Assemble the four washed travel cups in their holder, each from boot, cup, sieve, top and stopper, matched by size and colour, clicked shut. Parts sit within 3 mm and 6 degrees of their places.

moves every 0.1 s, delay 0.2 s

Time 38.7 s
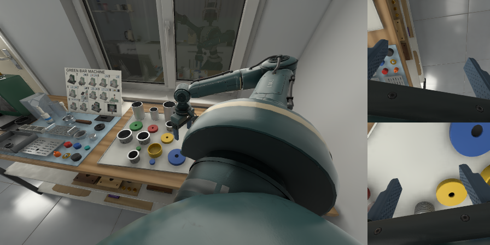C541 R493609352501600500438500421084e564537345 L398544274499600500451499413110e405501200 E440540

R450506479500497501500
R454510480e453530512
R468513486500498500500
R481513492
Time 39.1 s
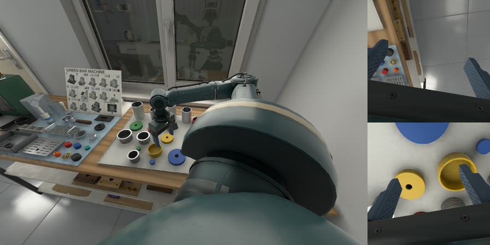C541 R473611343500600500442500419084e545552352 L398544274499600500451499413110e405501200 E440540

R494509497
hold
hold
R500500500
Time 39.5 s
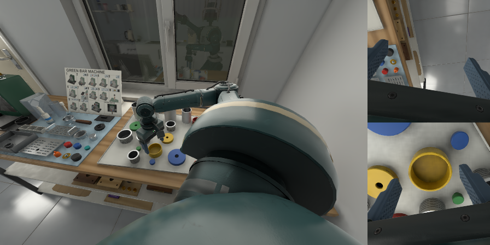C541 R466616339500600500443500418084e539555353 L398544274499600500451499413110e405501200 E440540

R499502500
R497510501
R496518502
R496522502
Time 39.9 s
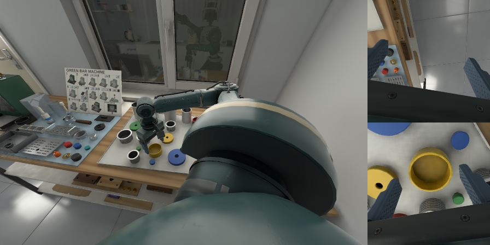C541 R466616340500600500443500418084e539555353 L398544274499600500451499413110e405501200 E440540

R498520501
R500512500
hold
hold
